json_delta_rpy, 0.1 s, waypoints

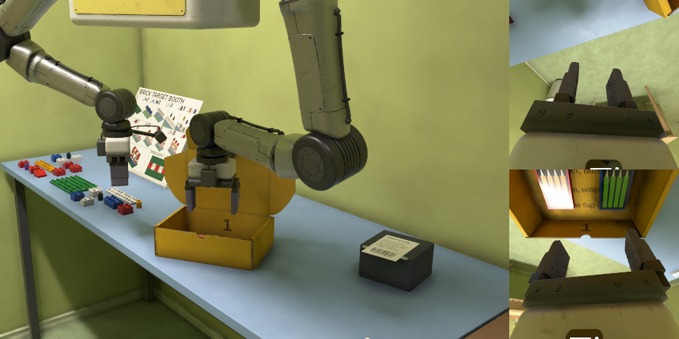R 168 31 134, 1 0 -100, 45 -89 0, 86. L 128 281 164, -1 1 -100, -69 -72 0, 44. Base. Camera -772 -730 556, 79 55 -27, 57 -82 1

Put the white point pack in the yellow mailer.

{"right": {"position": {"x": -18.5, "y": -56.1, "z": -1.6}, "rotation": {"roll": -0.5, "pitch": 0.3, "yaw": 6.9}}, "left": {"position": {"x": 0.0, "y": 0.2, "z": -0.6}, "rotation": {"roll": 0.1, "pitch": 0.0, "yaw": 0.0}}, "base": {"forward": 0.0, "left": 0.3, "turn_left": 0.0}}
